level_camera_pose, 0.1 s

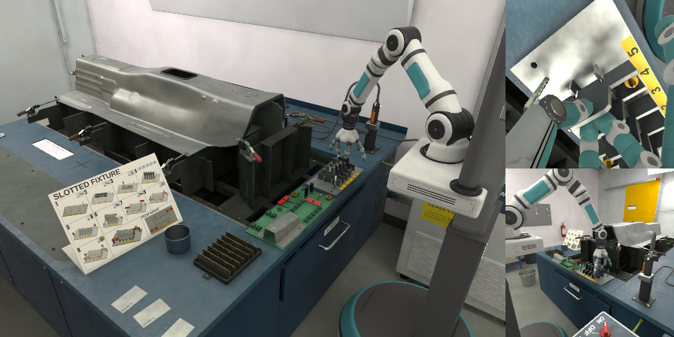R 446 896 1668, -1 100 1, -61 0 -79, 2, tips 0 -9 146, 89 -29 145, 6 7 147, -6 7 147, -90 -29 145. Base. Camera 996, 0 50 87, 100 0 0
R611724667499600501439500421002t500500500i500500500m500500500r500500500l500500500 B500500500

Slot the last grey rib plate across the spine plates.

R612724667498600501439499421000t500516489i501500500m489489490r512485487
